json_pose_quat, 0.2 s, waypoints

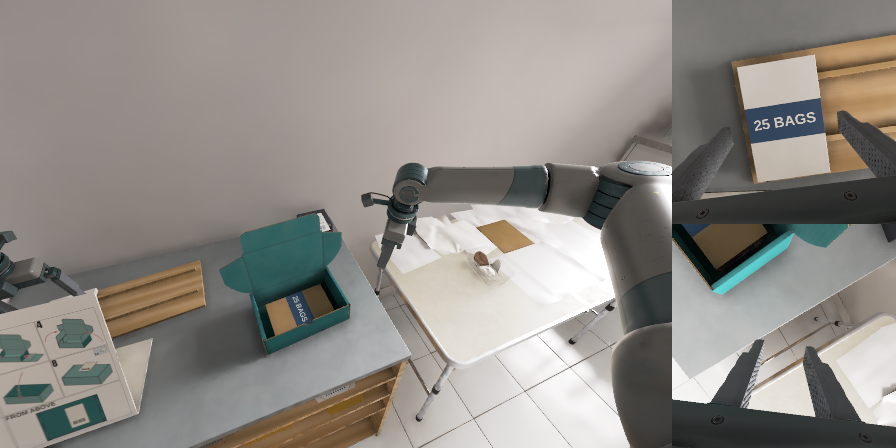R 619 -283 181, 16 5 -99, 84 -53 11, 49. L 739 626 98, 17 3 -98, 19 -98 0, 128. Base. Camera 140 -20 720, 76 -19 -63, -25 -97 0
{"right": {"position": [0.619, -0.283, 0.181], "rotation": [0.017, 0.869, 0.487, 0.085], "gripper": 0.049}, "left": {"position": [0.739, 0.626, 0.098], "rotation": [0.007, -0.992, -0.096, -0.087], "gripper": 0.128}, "base": [0.000, 0.000, 0.000]}

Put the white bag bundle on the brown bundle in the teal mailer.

{"right": {"position": [0.619, -0.282, 0.181]}, "left": {"position": [0.739, 0.626, 0.088]}}
